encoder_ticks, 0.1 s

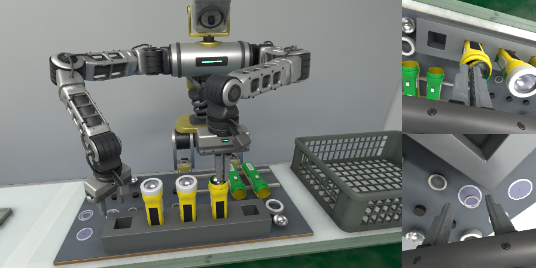R joints 96 51 -125 89 93 -71 -13, 435 -340 58, -14 -14 -98, 76 -65 -2, 48. L joints 93 -3 -96 55 -85 88 -122, 516 -39 190, 1 2 -100, 0 -100 -2, 5. Torso joints 461. Base. Camera 957 -138 520, -89 10 -44, 12 99 -2
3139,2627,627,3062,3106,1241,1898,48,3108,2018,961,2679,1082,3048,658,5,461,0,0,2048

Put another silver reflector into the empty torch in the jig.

3140,2629,627,3064,3106,1241,1897,48,3113,2019,969,2684,1090,3048,657,0,461,0,0,2048
